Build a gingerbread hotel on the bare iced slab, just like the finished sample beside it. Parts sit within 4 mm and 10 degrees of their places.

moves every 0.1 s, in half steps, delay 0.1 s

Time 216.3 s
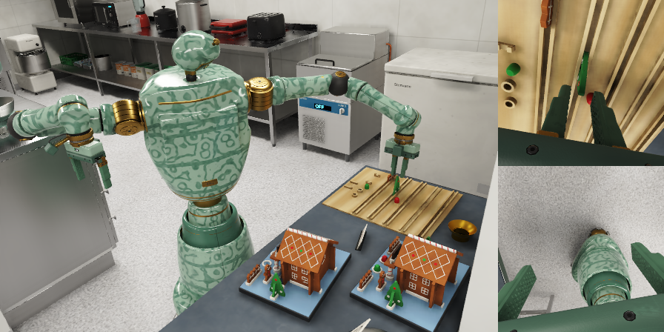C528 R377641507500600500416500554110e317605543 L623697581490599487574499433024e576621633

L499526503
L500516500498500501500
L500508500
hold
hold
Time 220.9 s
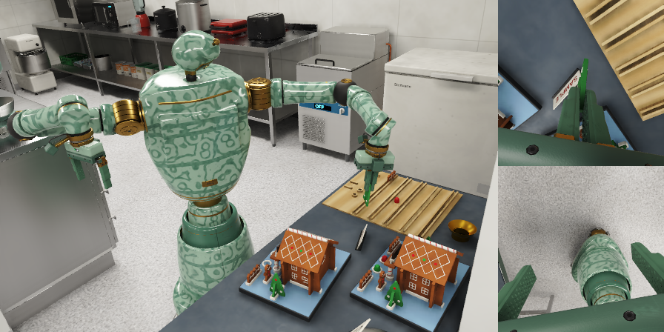C528 R377641507500600500416500554110e317605543 L581680531489599497599511507005e578621604

L430498448503462492500
L429498454503462492500
L430498457501462493500
L431498459498464492500
L431498463497464490500e480482449
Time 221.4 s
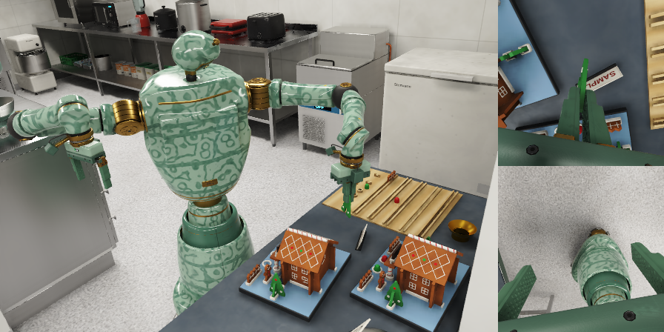C528 R377641507500600500416500554110e317605543 L562680517497600498591504541005e574620590

L434498469496464488500
L435496471494462489500
L439498473491462491500
L441504477489464492500
L443524482489466492500
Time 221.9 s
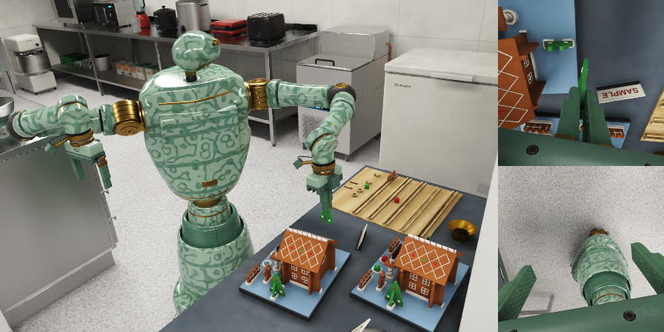C528 R377641507500600500416500554110e317605543 L544679508508600494572498569005e568616577

L450542486490470494500
L467554492494480497500
L487550498496492497500
L498532501
hold
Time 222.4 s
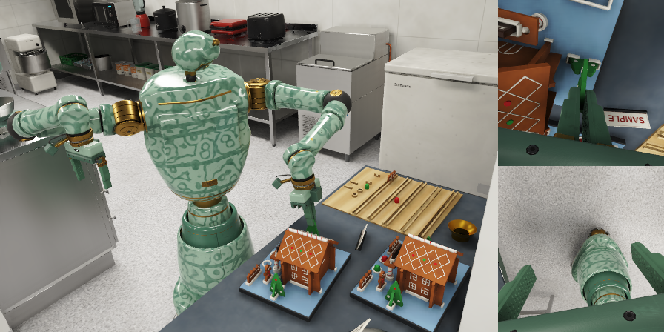C528 R377641507500600500416500554110e317605543 L534690504515598490555500583005e563619569

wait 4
L501498502
hold
L501498502
hold
hold
hold
L500502500
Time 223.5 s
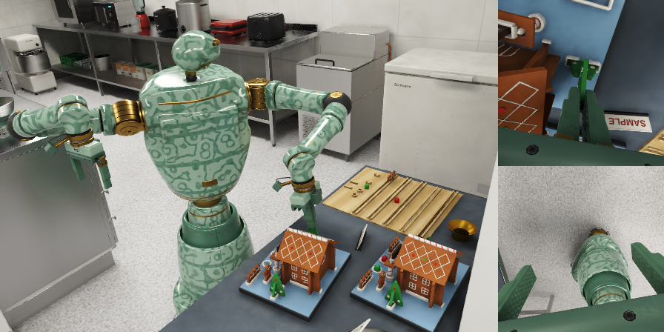C528 R377641507500600500416500554110e317605543 L534691505515598490555500583005e564620570

L500508500
L499510503
L499510503498500501500
L501510502
L500510500
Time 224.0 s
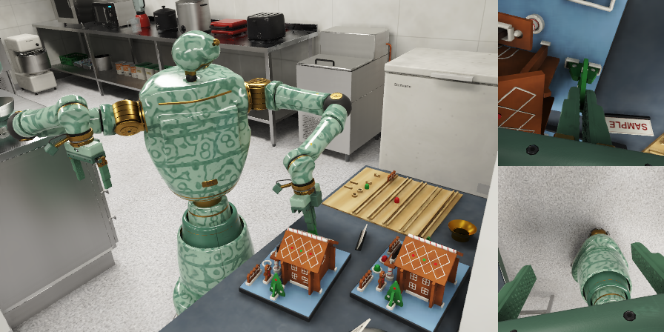C528 R377641507500600500416500554110e317605543 L534694505515598489555501583005e564621570

L500510500
L498510501
L498510501
L500510500
L501510502
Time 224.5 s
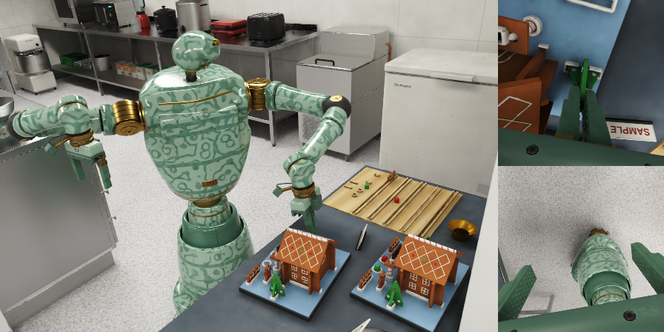C528 R377641507500600500416500554110e317605543 L534696505515598489555501583005e563623569

L501510502
L500510500
L500510500
hold
hold
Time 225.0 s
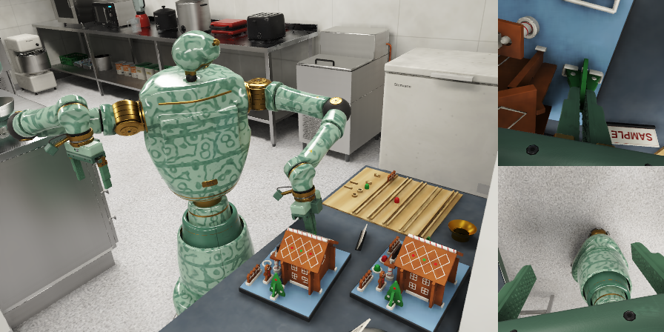C528 R377641507500600500416500554110e317605543 L534700505515598489555501583005e563624569

hold
L498500501500500500512
hold
hold
hold
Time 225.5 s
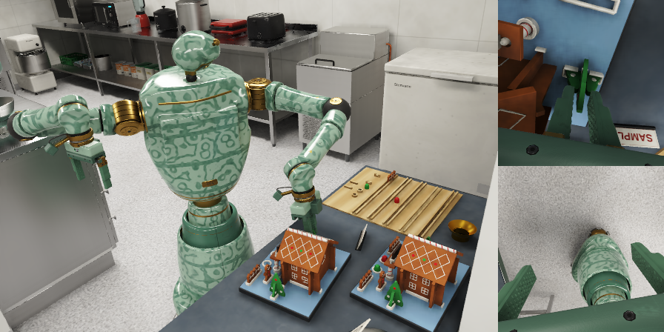C528 R377641507500600500416500554110e317605543 L534700505515598489555501583017e563625569

L501484502
L501460502
L508438507504504503500
L523426518507514505500
L537436528512522510500
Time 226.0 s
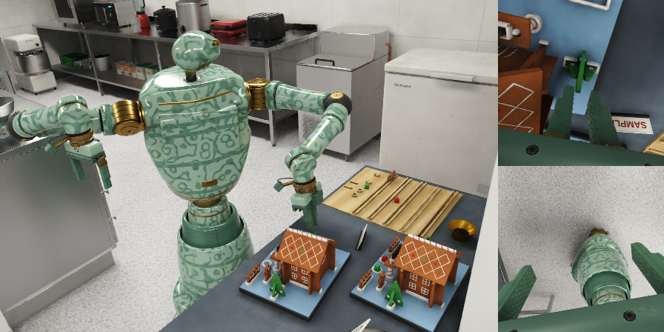C528 R376641507501600500416500554110e317605543 L535690506513599490557500582017e564621571

L547466539513528511500
L556492547514532513500
L559504553512534514500
L560508555510534515504
L563510560507536514500
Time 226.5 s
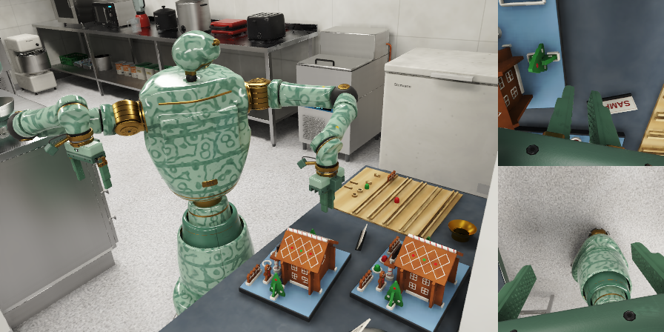C528 R377641507501600500416500554110e317605543 L549685517500600499578501563020e572619584

L566510563505536513504
L566508567502536512500
L568508571500536513500
L570510574499536512500
L573512579496536509500
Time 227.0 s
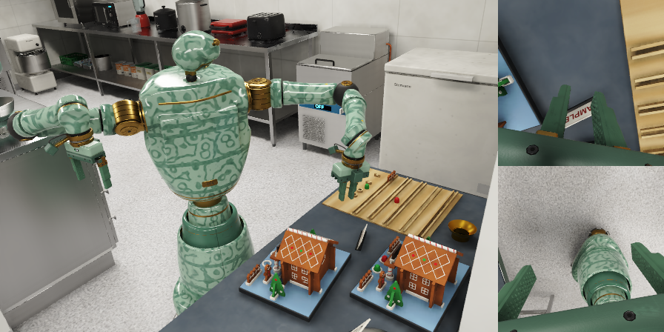C528 R377641507501600500416500554110e317605543 L567687535488599503594510533025e577622603

L574510581495536507500
L572510582494536505500
L572512582493536504500
L570512583492536502500
L568510584493534499500
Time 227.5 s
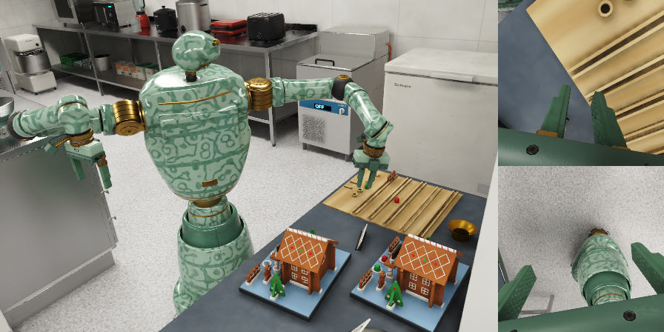C528 R377641507501600500416500554110e317605543 L587691557483599502599517500025e578622623

L569510586492534497500
L570510588493536495500
L569512586492536493500
L569512586494536492500
L567512587495536491500
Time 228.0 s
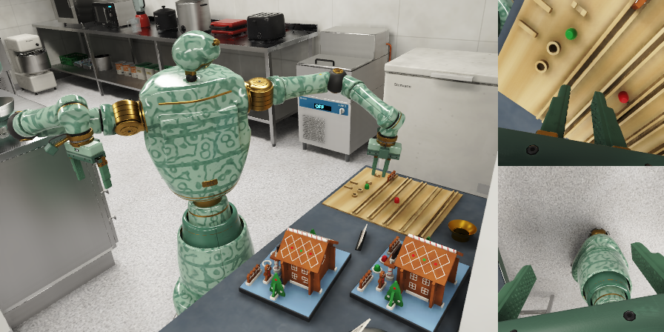C528 R377641507501600500416500554110e317605543 L604693578487599500595513470025e575620638

L564510584496536488500e488500538
L562514580497536486500
L558524578498536488500
L547534564499530489500
L528542537501518493500
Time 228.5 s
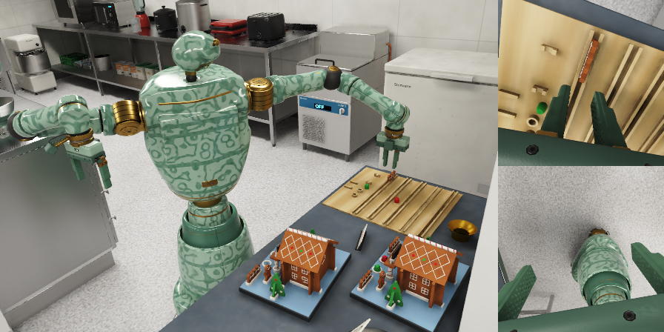C528 R377641507501600500416500554110e317606543 L621698601497600500580503440025e572619646

L513536516500508496500
L505518504
hold
hold
hold
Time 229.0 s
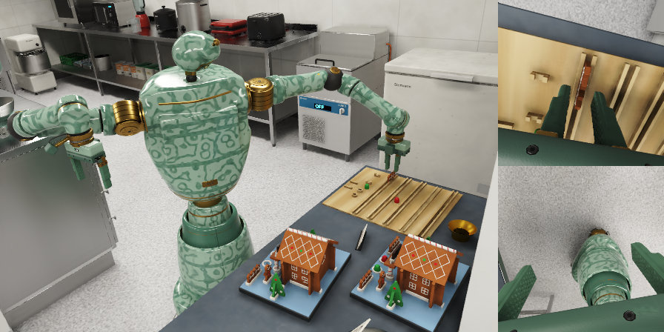C528 R377641507500600500416500554110e317606543 L625705606500600500575500434025e572620646

hold
L497500499
hold
L497500499
hold
L500500500
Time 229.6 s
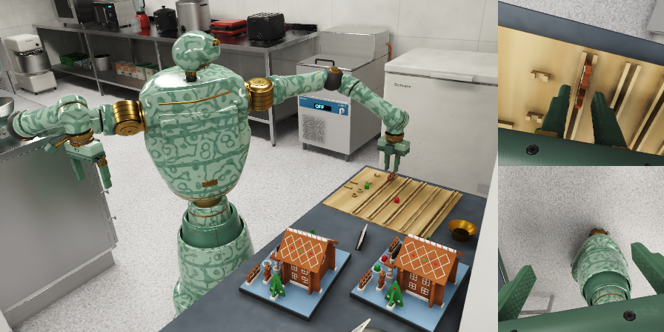C528 R377641507500600500416500554110e317605543 L625705606500600500575500434025e572620646

hold
L500502500
L502510499502502499500
L504518500
L503526501
L502528499
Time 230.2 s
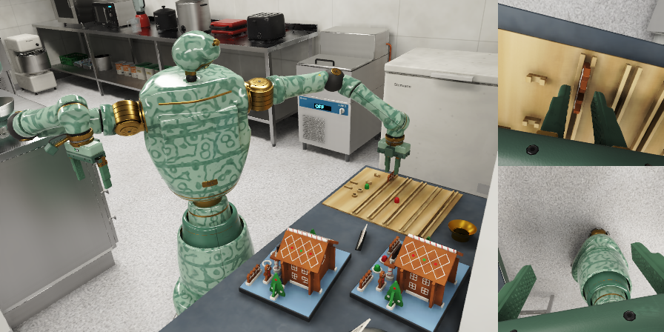C528 R377641507500600500416500554110e317605543 L626708606501600501574500433025e573620644

L500522500
L500514500
hold
L501502502
hold
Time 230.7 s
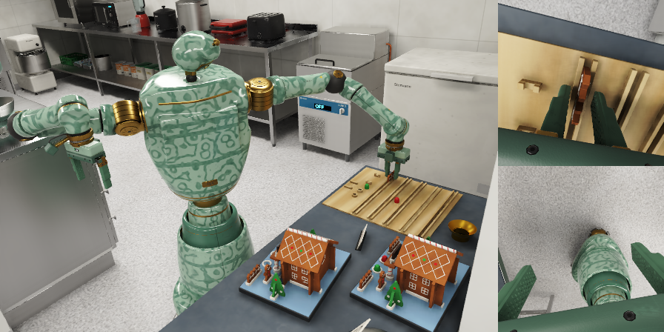C528 R377641507500600500416500554110e317605543 L626713605501600501574500433025e574621641

L498500501500500500497
hold
L500498500500500500497
hold
L500498500500500500497
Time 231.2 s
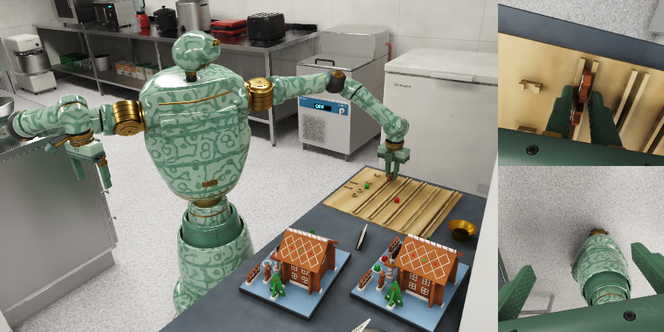C528 R377641507500600500416500554110e317605543 L626713606501600501574500433019e574621641

hold
L500500500500500500497
hold
L501500502500500500497
hold
